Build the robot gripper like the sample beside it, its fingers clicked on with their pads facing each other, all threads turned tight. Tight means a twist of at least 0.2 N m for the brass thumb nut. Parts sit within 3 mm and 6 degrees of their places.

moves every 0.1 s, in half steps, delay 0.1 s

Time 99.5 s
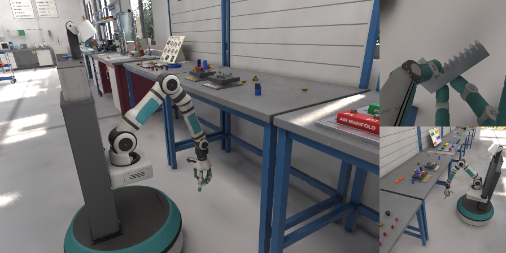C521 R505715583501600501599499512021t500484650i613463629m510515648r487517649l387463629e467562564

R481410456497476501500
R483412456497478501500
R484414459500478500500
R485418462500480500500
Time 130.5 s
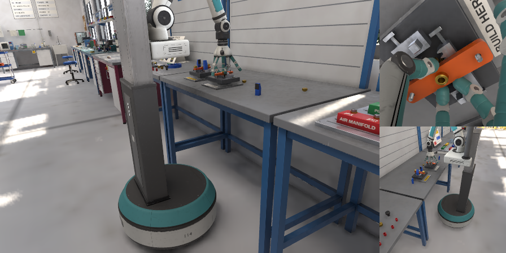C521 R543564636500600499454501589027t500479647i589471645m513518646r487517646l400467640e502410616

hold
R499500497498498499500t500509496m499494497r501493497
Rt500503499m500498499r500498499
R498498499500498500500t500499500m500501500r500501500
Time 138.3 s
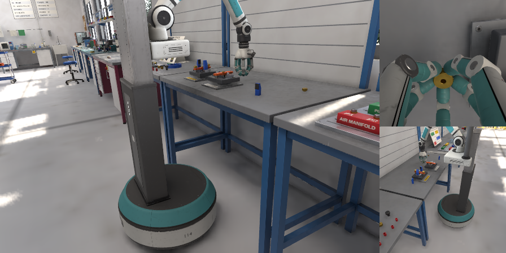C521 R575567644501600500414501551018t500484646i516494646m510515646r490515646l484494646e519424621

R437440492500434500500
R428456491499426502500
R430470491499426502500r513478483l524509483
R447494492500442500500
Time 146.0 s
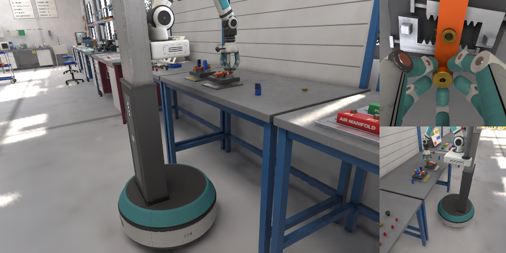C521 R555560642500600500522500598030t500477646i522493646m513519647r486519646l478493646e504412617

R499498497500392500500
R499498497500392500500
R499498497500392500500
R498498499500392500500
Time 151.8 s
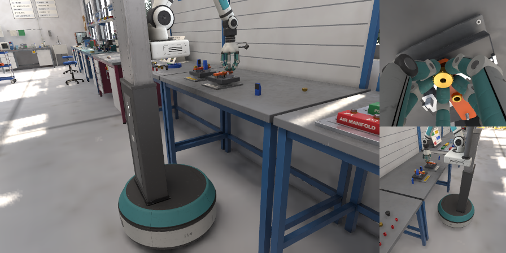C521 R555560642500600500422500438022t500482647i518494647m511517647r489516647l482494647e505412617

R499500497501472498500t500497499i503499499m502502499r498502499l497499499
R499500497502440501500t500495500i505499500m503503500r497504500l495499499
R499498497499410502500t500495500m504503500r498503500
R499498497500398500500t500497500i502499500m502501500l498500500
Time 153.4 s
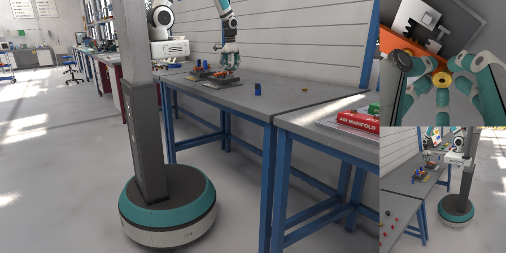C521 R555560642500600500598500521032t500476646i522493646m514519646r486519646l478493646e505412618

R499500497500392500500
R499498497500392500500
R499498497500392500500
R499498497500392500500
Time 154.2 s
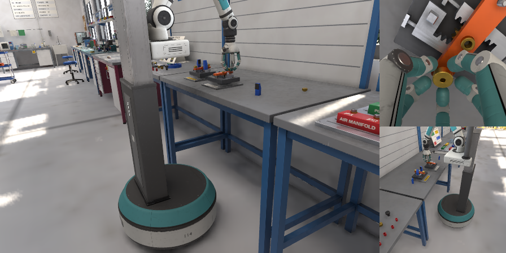C521 R555560641500600500476500597032t500476646i522493646m514519646r486519646l478493646e505412618

R499498497500392500500
R498500499500394500500
R498500499500396500500
R499498497500396500500
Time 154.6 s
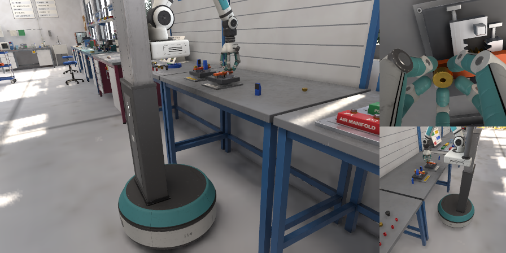C521 R555560642500600500414500551032t500476646i522493646m514519646r486519646l478493646e505412618

R499498497500396500500
R499498497500404500500
R499498497500440500500
R499498497500478500500
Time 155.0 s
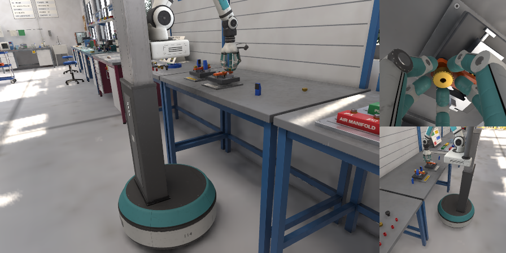C521 R555560642500600500402500483032t500476646i522493646m514519646r486519646l478493646e505412618

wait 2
Rt500503500i498501500m498497500r502498500l502501500
Rt500504500i497501500m497496500r502497500l504501500
Rt500504500r502497500
R499498497500504500500t500504500i497501500m497496500r503496500l504501500
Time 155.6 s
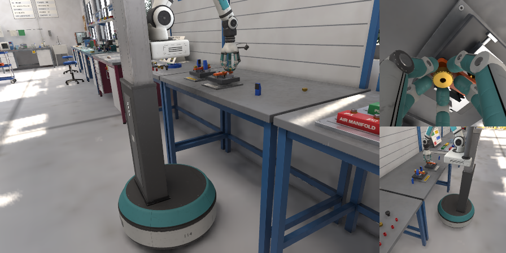C521 R555560642500600500402500479028t500478646i521493646m513518647r487518646l479493646e504412618

R499498497500512500500t500504500i497501500m497496500l504501500
R501498498502526501500t500499500i497501501m500499500r503496500l504501500
R499498497503558499500t500501500i501500500m499498499r500499500l501500500
R499500497501588498500t500508496i491503495m492490494r506491495l510503495
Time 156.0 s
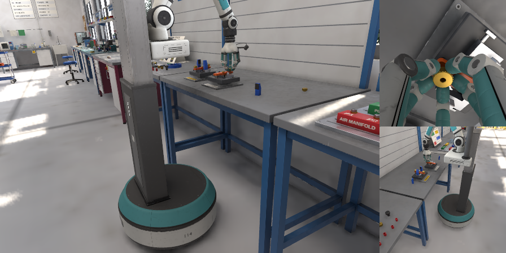C521 R555560642500600500401500488022t500481647i518494647m512515648r489515647l482494647e504412617

R499500497500600500500t500515492i482507488m486482487r511483487l520506487
R501498498500602500500t500519488i475509483m483478481r515478482l526508481
R501498498500604500500i477509484m484478482l525507482
R499498497500606500500r514479484
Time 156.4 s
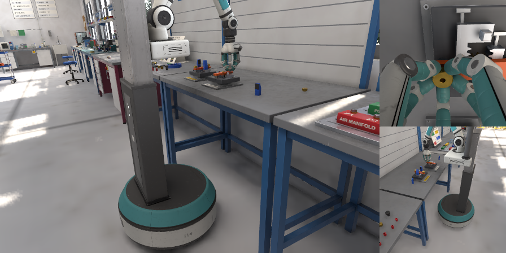C521 R555560642500600500416500554018t500483646i517494645m510514646r491514646l483496646e505412618

R499496497500608500500t500518490l524506484
R499496497500608500500i478509485r513479484
R499496497500608500500
R499498497500610500500
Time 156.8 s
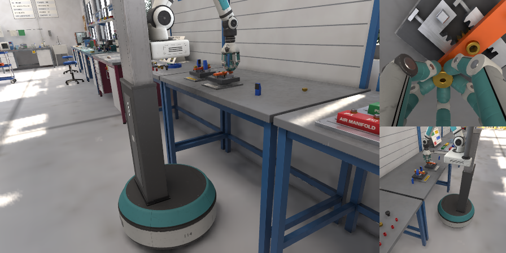C521 R555560642500600499480501598018t500483646i516493645m511513646r491514646l483496646e505412618

R499498497500610500500
R499496497500608500500
R499498497500608500500
R499498497500608500500
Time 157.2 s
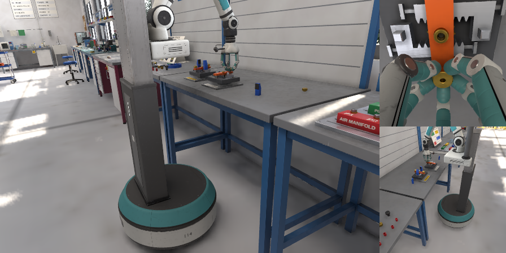C521 R555560641500600499556501583018t500483646i516493645m511513646r491514646l483496646e505412618

R499496497501608498500t500518489i478510485l525505484
R499498497501608498500
R498498499500608500500
R498498499502608501500
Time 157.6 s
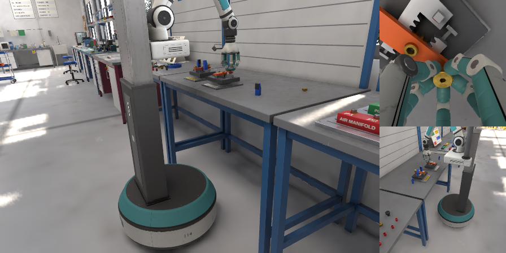C521 R555561641500600500599500517018t500483646i516494645m511513646r491514646l484495646e505412618

R499498497500610500500
R499498497500610500500
R498498499500608500500
R498498499501608498500
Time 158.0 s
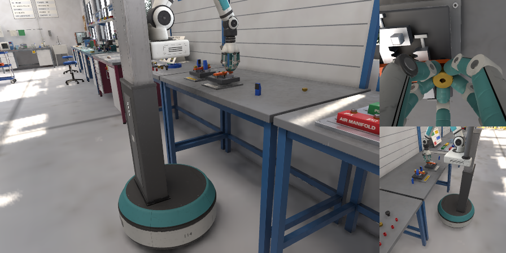C521 R555561641499600500581501441018t500483646i516494645m510513646r491514646l484495646e505413617

R499498497501606498500
R499498497500604500500
R501498498500604500500
R501498498500604500500
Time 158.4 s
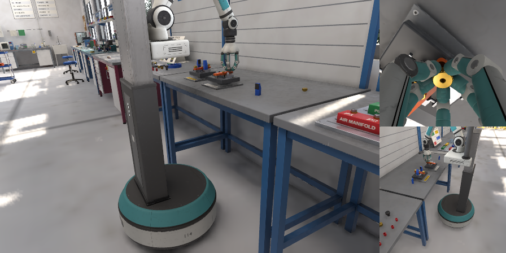C521 R555561641500600500515500401018t500483646i516494645m510513646r491514646l484495646e505412617

R501498498500604500500i479510486m484478482r512479484l524507484
R501498498500604500500
R499498497501598498500
R499498497501566498500
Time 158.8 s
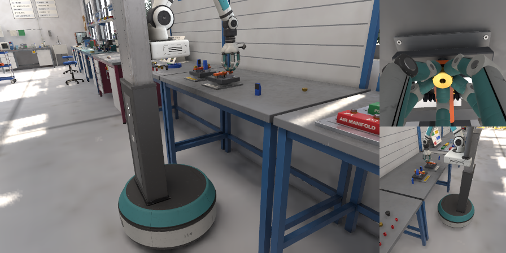C521 R555561641500600500442500418018t500483646i516494645m510514646r490514646l483495646e505413617

R501498498500526500500
hold
hold
Rt500511494i488505493m491486491r508488492l514504492
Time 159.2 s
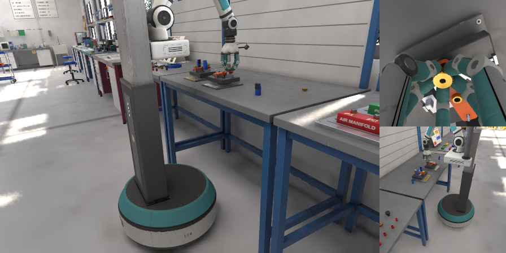C521 R555561641500600500421500439018t500483646i516494645m510514646r490514646l483495646e505412618

R499498497500498500500t500501499i499501499m499499499r501499499l502500499
Rt500499500i501500500m500501500r499500500l499500500
R499498497500496500500
R499498497500488500500t500499500m500500499r500500499
R499498497501474498500i501500499m501500499r500500499l500500499
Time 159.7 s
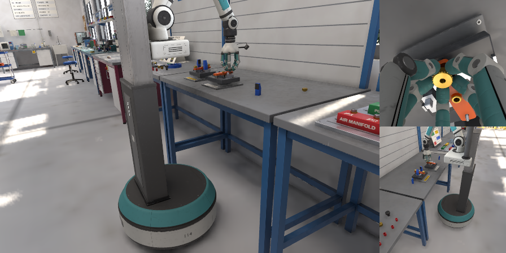C521 R555560641500600500422500437022t500481646i518494646m511516647r489516646l481495647e505412617

R499498497501442498500t500497499i503499499m502502499r499502499l498499499
R499498497500412500500m502502500
R498500499499400502500t500498500r499502500l498499500
R498500499500398500500i500500501
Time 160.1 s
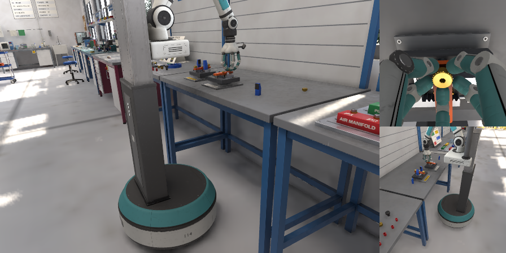C521 R555560641500600500461500408027t500478645i520493645m512518646r488517645l480494646e505412617

R499498497500396500500t500499501i500500502r499501501l499499501
R499498497500396500500i501500502m501501501r499501501
R499498497502396501500i501500501
R499500497502394501500t500499500m501501500l499500500
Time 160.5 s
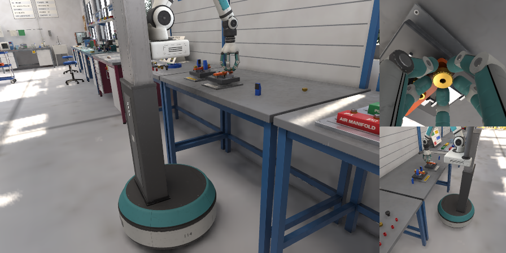C521 R555561642500600500536500407029t500477646i521493647m513518647r487518646l478493646e505412618

R499498497500392500500
R501498498500392500500
R501498498500392500500
R499500497500392500500
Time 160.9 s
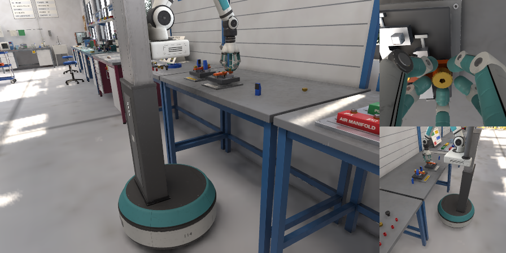C521 R555560642500600500592501460031t500476646i522493647m514519647r487519646l478493646e505412617

R499498497500392500500i501500500
R499498497500392500500
R499498497500392500500
R498498499500392500500
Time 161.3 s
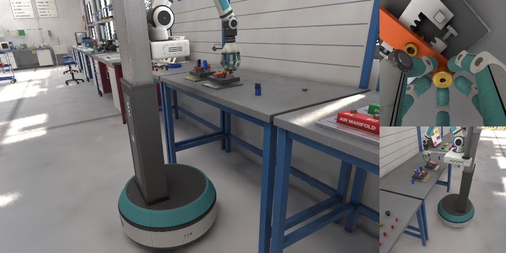C521 R555561641500600500593500538031t500476646i522493647m514519647r487519646l478493646e505413618

R498498499500392500500
R499498497500392500500
R499498497500392500500
R499498497500392500500
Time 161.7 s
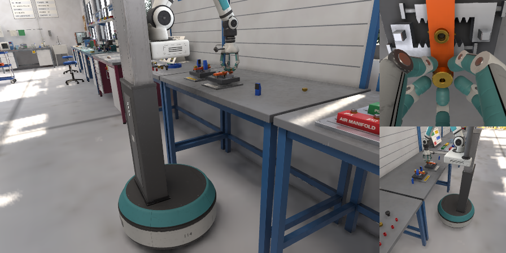C521 R555560641500600499537501593031t500476646i522493647m514519647r487519646l478493646e505412618

R499500497500392500500
R499500497500392500500
R499498497500392500500
R499498497500392500500
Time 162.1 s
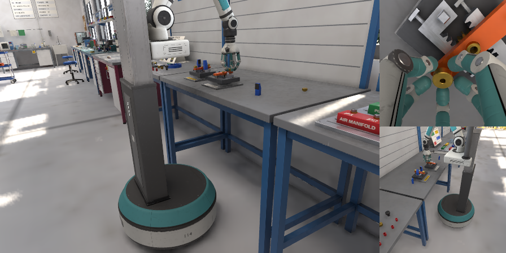C521 R555561641500600499459501591031t500476646i523493647m514519647r487519646l478493646e505413618

R499498497500392500500
R499498497500394500500
R501498498500396500500
R499498497500396500500
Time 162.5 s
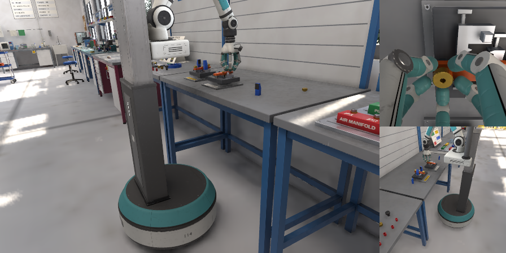C521 R555560641500600499406501535031t500476646i523493647m514519647r487519646l478493646e505412618

R499500497500402500500
R498498499502436501500
R498498499502474501500
R499498497
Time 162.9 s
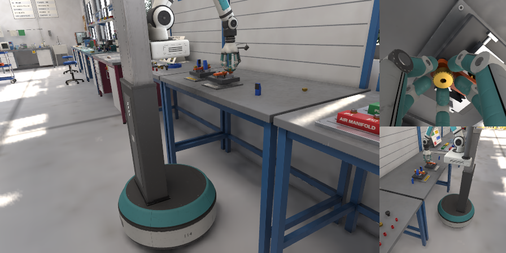C521 R555561642500600500402500479031t500476646i523493647m514519647r487519646l478493646e505412618

hold
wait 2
R499498497500502500500t500503500i497501500m498498500r502498500l503501500
Rt500505500i495501500m497496500r503496500l504501500
Rl504501500
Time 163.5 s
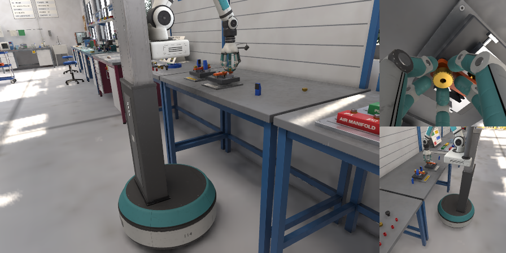C521 R555561641500600500402500479030t500477646i522493647m513519647r487518647l478493646e505412617

R499498497500502500500t500505500i495502500m497496500r503496500l505501500
R499498497500512500500t500505500i495502500m497496500r503496500l505501500
R499498497500528500500t500501499i498501499m499498499r501498499l501500499
R499498497500558500500t500507495i489504493m493490493r507490493l510503493
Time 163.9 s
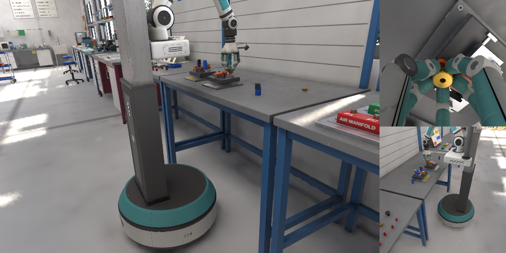C521 R555560641500600500402500483022t500482647i518494648m511516647r489515648l482494647e505412617

R499500497500586500500t500514491i480507486m488483486r512482486l520506487
R499498497500600500500t500519489i474509482m484479483r516477482l526508483
R501496498500604500500r515478483
R501496498500604500500i476509483m486480484l524507484
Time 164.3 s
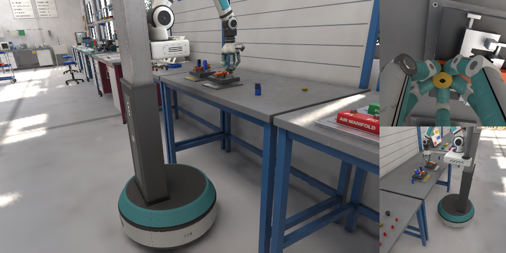C521 R555561641500600500407500538018t500483646i516494646m510514646r490514646l483495646e505412618

R499496497500606500500t500517490i476510483
R499496497500608500500r514478483
R499496497500608500500
R499496497500608500500
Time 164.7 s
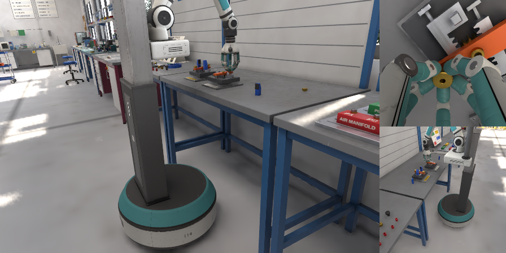C521 R555561641500600500461500592018t500483646i516494646m510514646r491514646l483495645e505413618

R499496497500608500500
R499496497500608500500
R499496497500608500500
R499496497500610500500
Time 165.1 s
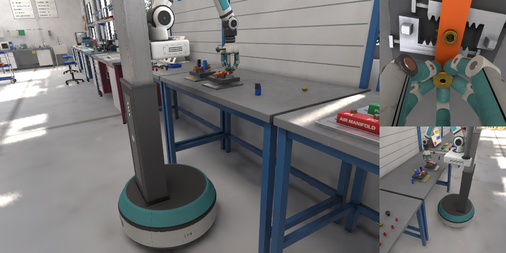C521 R555561641500600500539500592018t500483646i516494646m510514646r491514646l483495645e505413618

R499496497500610500500
R499496497500608500500
R499496497500608500500
R499496497500608500500i476511483r513477483l524505485
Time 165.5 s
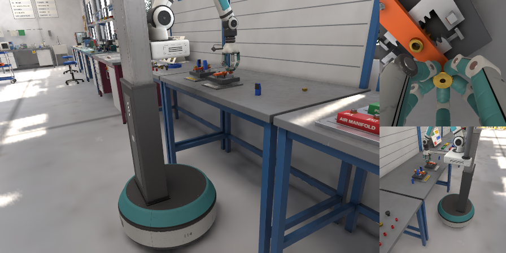C521 R555561641500600500593500536018t500483646i516494646m510514646r491514646l483495645e505413618

R499496497500608500500
R499496497500608500500
R499496497500608500500
R499496497500608500500l524508484
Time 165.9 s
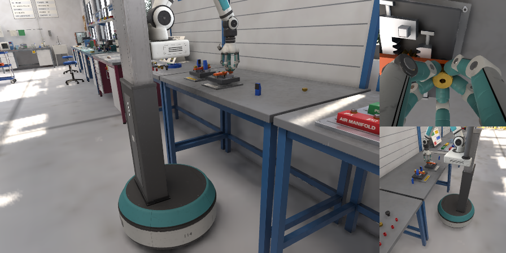C521 R555561641499600500591500458018t500483646i516495646m509514646r490514646l484494646e505413618

R499496497500608500500
R499496497501608498500
R499496497501606498500
R499496497500604500500
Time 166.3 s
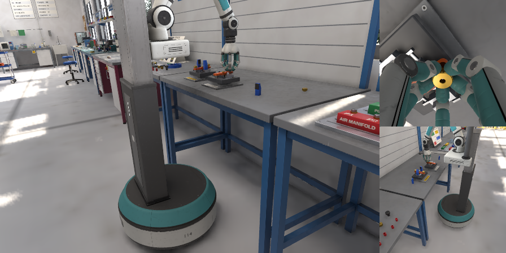C521 R555561641500600500534500406018t500483646i516495646m509514646r490514646l483494646e505413617

R499498497500604500500
R499498497500604500500
R499496497500604500500
R499496497500598500500
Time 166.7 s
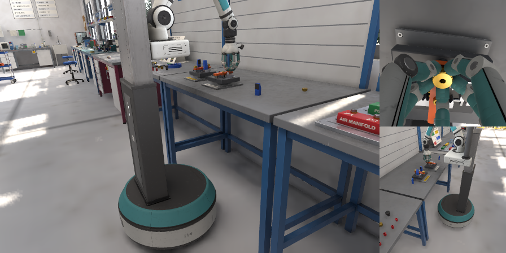C521 R555561641500600500459500409018t500483646i516495646m509514646r490514646l483494646e505413618

R499496497500564500500
R499496497500526500500
hold
hold
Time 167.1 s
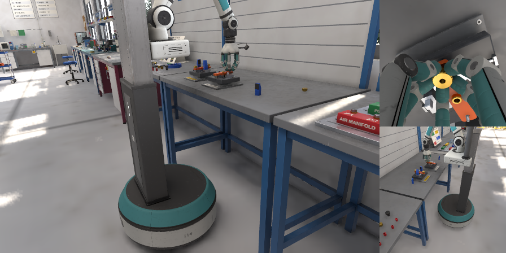C521 R555561641500600500421500439018t500483646i516495646m509514646r490514646l483494646e505413618

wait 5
Rt500510495i486506492m493488493r509487492l514505493
R499496497501498498500t500501499i499501499m499499499r501499499l501500499
Rt500499500i501500500m500501500r499500500l499500500
R499496497500496500500r500500499
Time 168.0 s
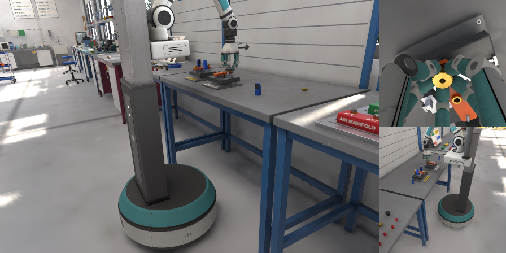C521 R555561641500600500421500438020t500482646i517494646m510515646r489514647l482494646e505412617

R499496497500488500500t500500499i500500499m500500499r500500499l500500499
R499498497500474500500t500499499i500500499m501500499r500500499l500500499
R499498497500442500500t500497499i503499499m502502499r499502499l498499499
R499498497500412500500t500497500i503499500m502502500r499502500
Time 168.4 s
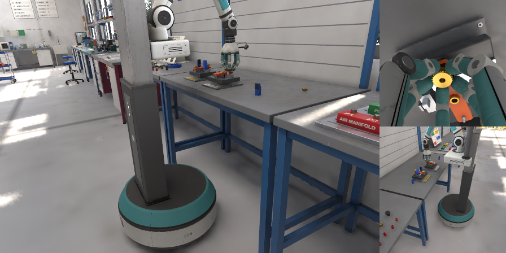C521 R555561641501600500428501431023t500480646i518494646m510517646r488516646l481494646e505412617

R499500497500398500500i502499500r499502500
R499500497500394500500i502499501l499500501
R498500499500394500500m501501501r499502501l499500501
R498498499500394500500t500499501
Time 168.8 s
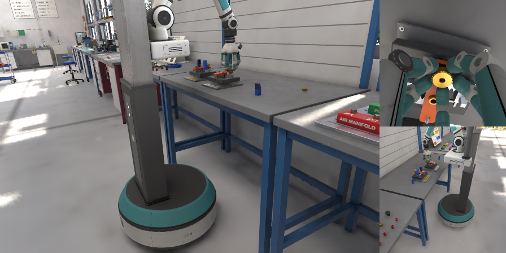C521 R555561641500600500490500400028t500478646i521493646m512518646r487518646l479493646e505412617

R499498497500394500500m501500501
R499498497500394500500i501500500m501500500
R499498497500394500500
R499498497499394502500l499500500
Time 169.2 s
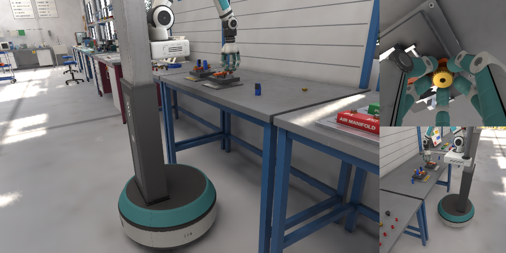C521 R555561641500600500563500423030t500477647i522493646m513519647r486519647l478493646e505412617

R501498498499394502500
R501500498500394500500
R499498497502394501500
R499498497500394500500
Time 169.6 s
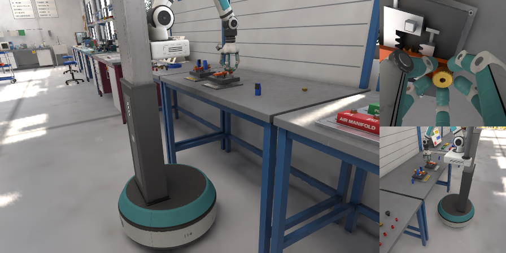C521 R555561641500600500600500490030t500477647i522493646m513519646r486519647l478493646e505413618

R501498498500394500500
R498498499500394500500
R498498499500394500500
R499498497500394500500
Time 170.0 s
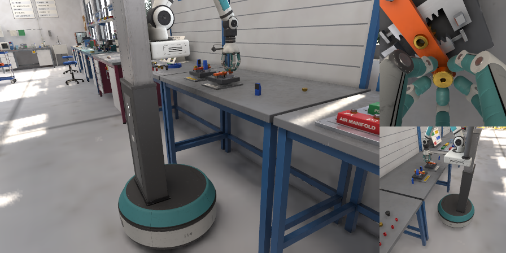C521 R555561641499600499577501563030t500477647i522493646m513519646r486519647l477493646e505413618

R499498497500394500500
R499498497500394500500
R499498497500394500500
R499500497500394500500
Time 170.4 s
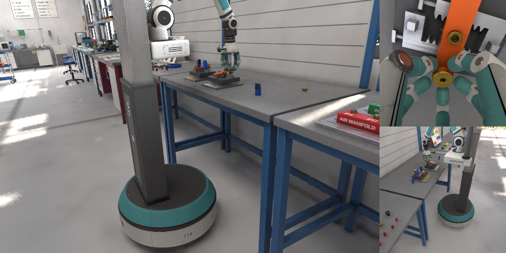C521 R555561641500600499510501600030t500477647i522493646m513519646r486519647l477493646e505412618

R499500497500394500500
R499498497500394500500
R499498497500398500500
R499498497500430500500
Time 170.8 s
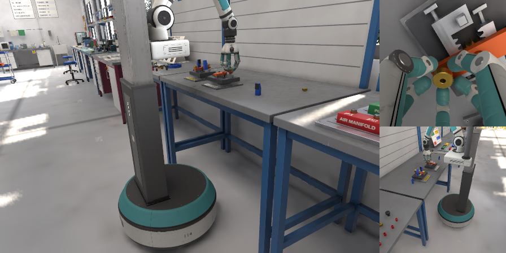C521 R555561641500600499437501577030t500477647i522493646m513519646r486519647l477493646e505412618

R499498497500470500500
hold
hold
hold
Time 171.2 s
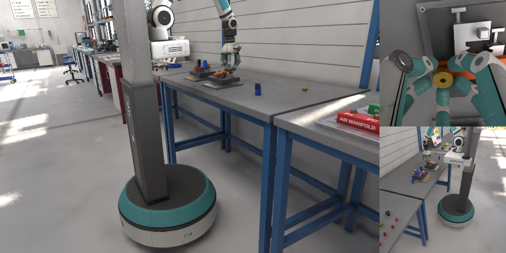C521 R555561641500600499415501553030t500477647i522493646m513519646r486519647l477493646e505412618

hold
R498500499
R498502499
hold
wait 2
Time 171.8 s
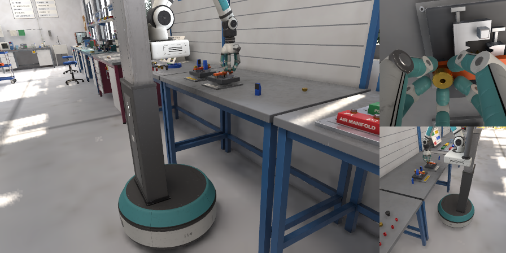C521 R555561642500600499416501554030t500477647i522493646m513519646r486519647l477493646e505413618

R499496497t500503500i498501500m499498500r502497500l502500500
R499494497502502501500t500505500i496501500m498496500r503495500l504501500
Rt500505500i496501500r503495500
R500498496500504500500t500505500i495502500m497496500r504495499l504501500
R499498497500512500500t500501500i495502500m497496500r501499499l504501500
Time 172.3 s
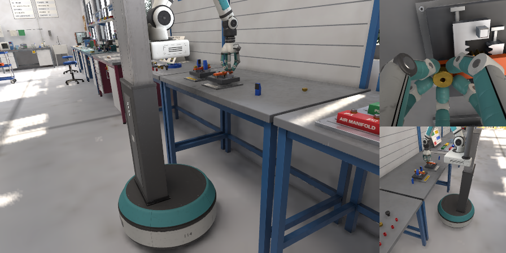C521 R555560641500600500416500555023t500481647i519494647m512516647r488516647l481494646e505412617

R499500497500526500500i495502500m499500500l504501500
R499500497500558500500t500503499i498501499m498498499r502497499l501500500
R499500497500590500500t500510495i489504493m492491493r508488493l510503494
R499500497500606500500t500517491i480507486m486482487r514480486l520506487
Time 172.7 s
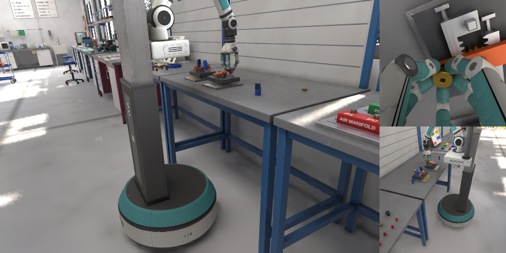C521 R555560641500600500437500578022t500482647i517494647m511515647r489516648l482494647e505412618

R501500498500608500500t500520488i474509482m483478482r517475481l526508482
R501498498500608500500i475508483r517476481l525507483
R501498498500608500500l524506484
R499498497500608500500r516477482
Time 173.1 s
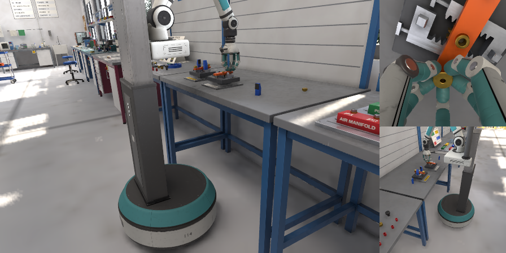C521 R555561641500600499512501599019t500483646i516494646m511513646r490514647l484495646e505413618

R499498497500608500500i476509483m482480483
R501498498500608500500
R501498498500608500500
R499498497501608498500
